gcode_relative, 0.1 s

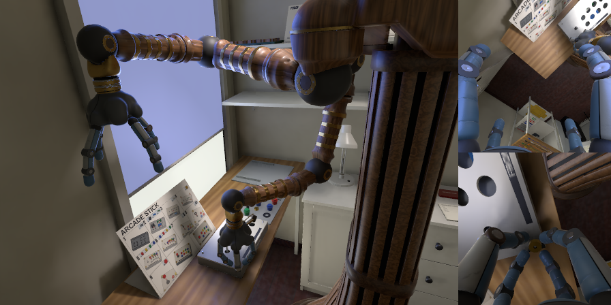R 363 226 919, 0 0 -100, -48 88 0, 34, tips 0 -27 179, 26 0 179, 0 27 179, -27 0 179. L 526 488 1449, 0 0 -100, 0 -100 0, 195, tips 0 110 179, 110 0 179, 0 -110 179, -110 0 179. Base. Camera -27 914 1722, 45 -80 -39, -88 -47 -7

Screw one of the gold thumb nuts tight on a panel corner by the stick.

T1 G91 G1 X0.0 Y0.0 Z0.0 A0.2 B0.0 C10.6 S34.0
